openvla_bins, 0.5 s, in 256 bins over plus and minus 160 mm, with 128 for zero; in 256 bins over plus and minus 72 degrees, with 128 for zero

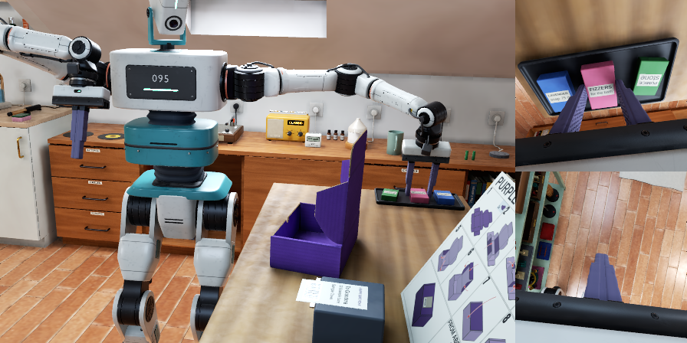R -445 -43 1271, -6 100 -6, -99 -5 10, 0. L 484 61 1551, 3 84 54, -99 -7 16, 51. Base. Camera 1350, 2 -96 -28

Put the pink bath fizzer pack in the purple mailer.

128 128 128 128 128 128 1 78 90 92 120 144 137 97 128 128 128
